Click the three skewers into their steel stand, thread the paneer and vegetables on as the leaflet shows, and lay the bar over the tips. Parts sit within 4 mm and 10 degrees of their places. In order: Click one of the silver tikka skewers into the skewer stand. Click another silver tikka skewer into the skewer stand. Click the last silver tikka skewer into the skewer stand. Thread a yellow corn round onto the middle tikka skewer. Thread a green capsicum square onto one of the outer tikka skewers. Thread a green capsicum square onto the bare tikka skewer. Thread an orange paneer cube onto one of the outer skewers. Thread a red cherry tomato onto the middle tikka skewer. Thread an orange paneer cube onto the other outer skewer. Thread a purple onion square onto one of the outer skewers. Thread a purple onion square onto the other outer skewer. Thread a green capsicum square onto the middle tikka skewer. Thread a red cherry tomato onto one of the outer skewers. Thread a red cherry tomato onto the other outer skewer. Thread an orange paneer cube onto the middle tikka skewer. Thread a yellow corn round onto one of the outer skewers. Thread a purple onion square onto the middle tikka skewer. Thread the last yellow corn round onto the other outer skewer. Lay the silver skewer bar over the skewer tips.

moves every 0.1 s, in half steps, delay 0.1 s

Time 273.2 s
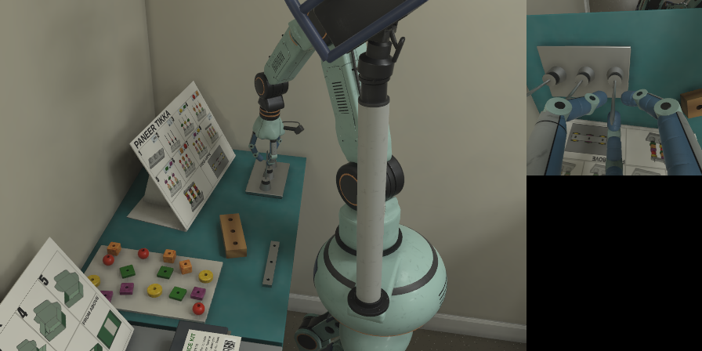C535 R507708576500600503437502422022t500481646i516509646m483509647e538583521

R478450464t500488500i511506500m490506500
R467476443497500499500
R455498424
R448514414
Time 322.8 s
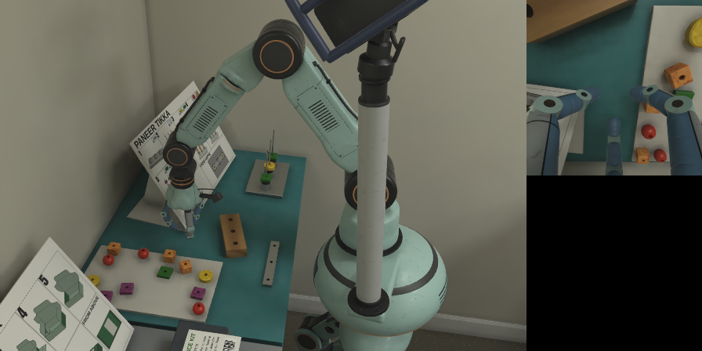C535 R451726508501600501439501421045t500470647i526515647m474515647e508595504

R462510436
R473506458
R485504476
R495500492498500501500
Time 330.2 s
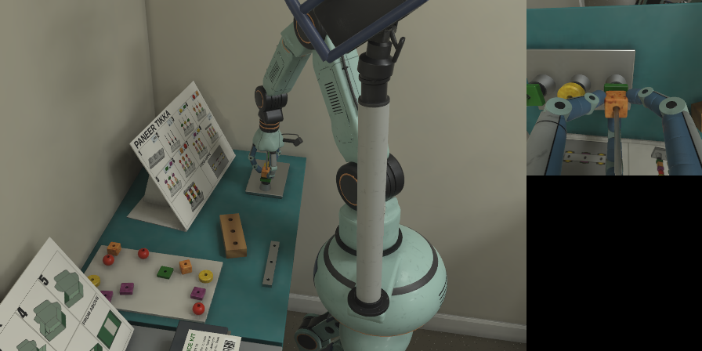C535 R507722577500600500437500422027t500480647i521513647m483510646e532589531

Rt500499500i501501500m499501500
Rt500497500i503502500m497502500
Rt500495500i504502500m496502500
Rt500489499i508504499m492504500
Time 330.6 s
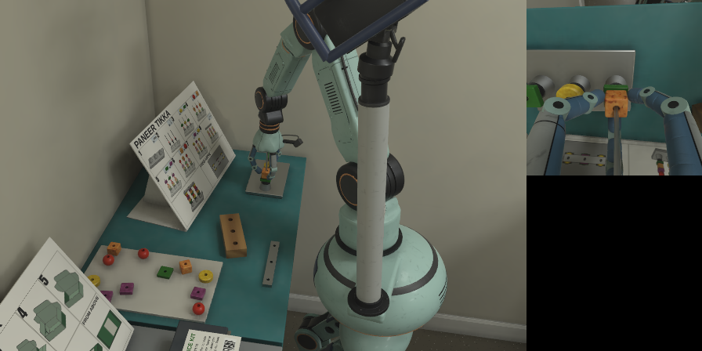C535 R507723577500600500437500422033t500477647i523514647m481512646e532589532

Rt500491499i505502499
Rt500495499i501500499
Ri499499500
Rt500501500
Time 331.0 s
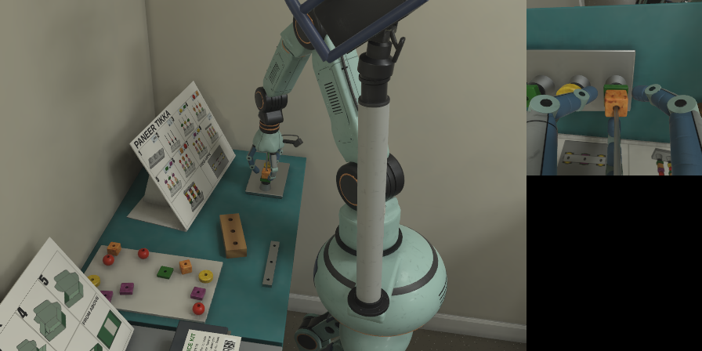C535 R507723577500600500437500422047t500468646i528516646m474515646e532589531

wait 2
R500488500
R500470500
R499448498
R499430498
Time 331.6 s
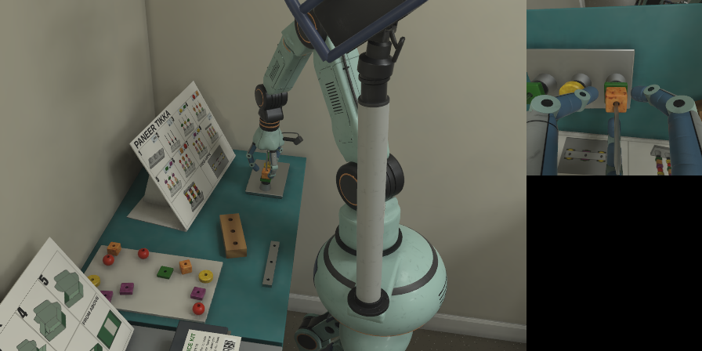C535 R507720577500600500437500422046t500469646i527516646m473515646e533588530

R497420495
R491420489t500504500i496498500m503498500
R472436470t500503499i496498499m504498499
R453460452t500503500i497498500m503498500
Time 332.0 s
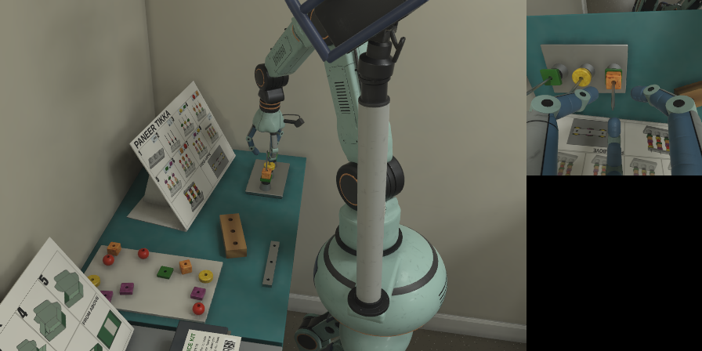C535 R506703576500600500437500423045t500470646i527516646m474515646e539582519

R436484436t500502499i497498499m503498499
R426500428t500499500i501500500m499500500
R424512425t500502500i496498499m504498499
R423520423t500498501i501501501m499501501
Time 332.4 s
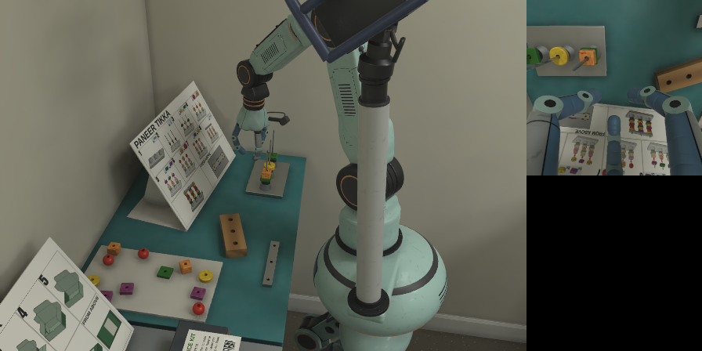C535 R493698563501600501437501422038t500473646i523513646m477513646e539580513

R426524424t500502499i497498499m503498499
R425528426t500500501i501501501m498501501
R426530428
R425532426t500499501
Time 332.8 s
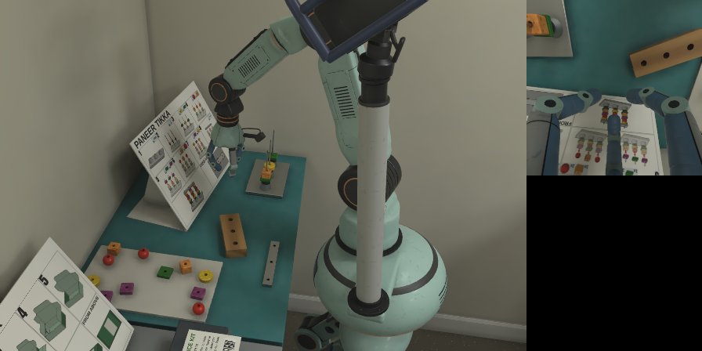C535 R477703546501600501437501422035t500474646i522513646m478512646e532582511

R425536426
R425538426
R427538425
R428538427
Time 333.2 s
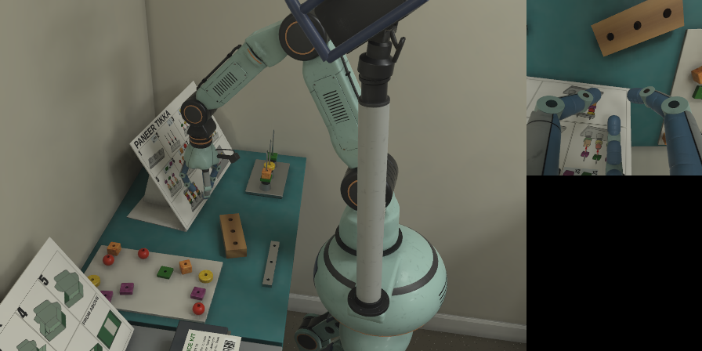C535 R460710530501600501437501422038t500473647i523514647m476513647e521587510

R428538430
R426540428
R428540427497502502500
R429540429
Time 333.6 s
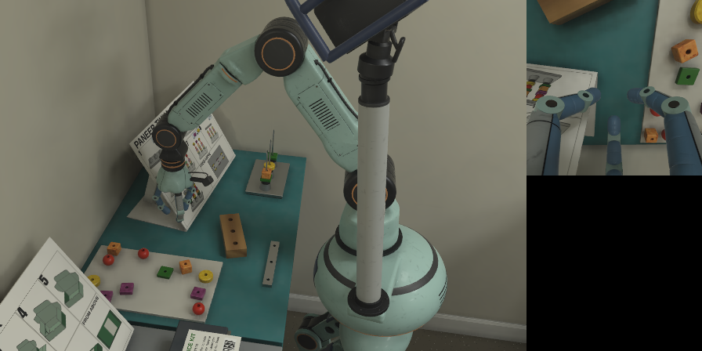C535 R445718514501600501437501422038t500473647i523514647m476513647e507595506

R433538436499500503500
R442534442
R456524457
R473514472
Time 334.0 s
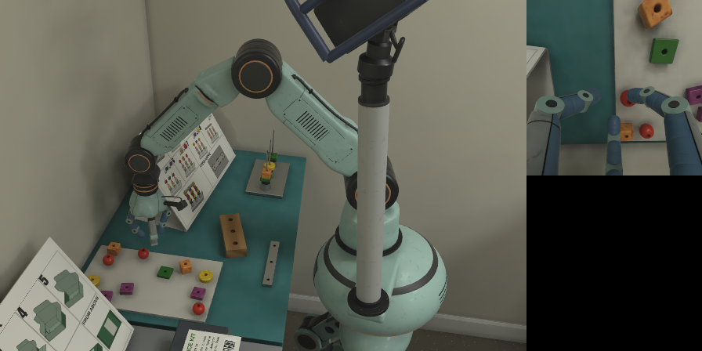C535 R430726500500600500436501423038t500473647i523514647m476513647e496606500

R487506487
hold
hold
hold
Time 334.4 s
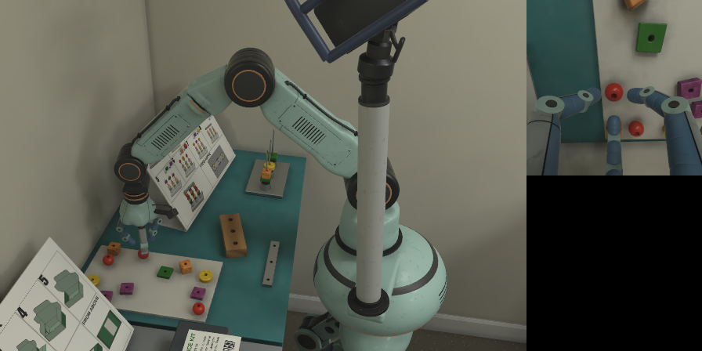C535 R426728496500600500436500423038t500473647i523514647m476513647e493608498

R500512500
R498526501
R498532501
R498530501
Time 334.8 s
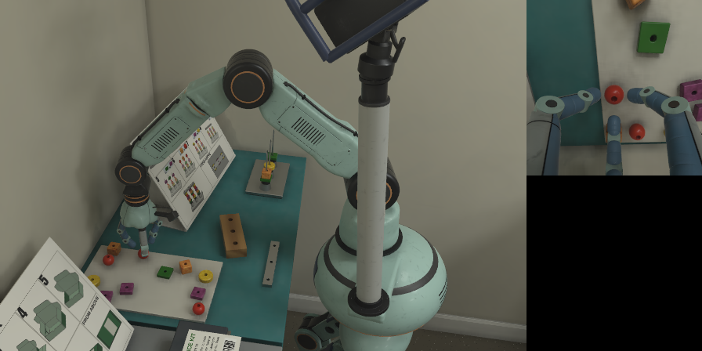C535 R426731496500600500436500423038t500473647i523514647m476513647e492610498

R500524500
R500516500
hold
hold
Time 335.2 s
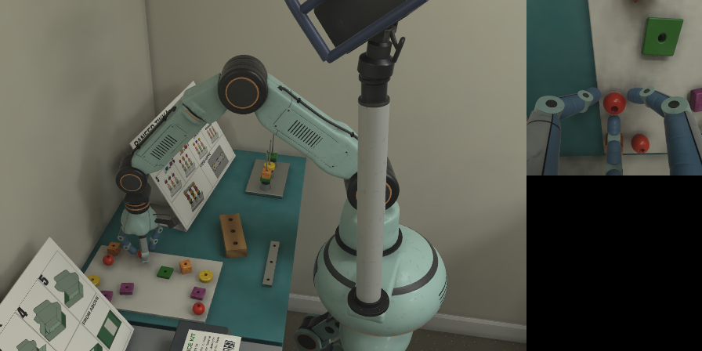C535 R426736496500600500436500423038t500473647i523514647m476513647e490613498

Rt500506500i496497500m505498500
hold
Rt500506500i496497500m505497500
Rt500506500i495497500m505497500
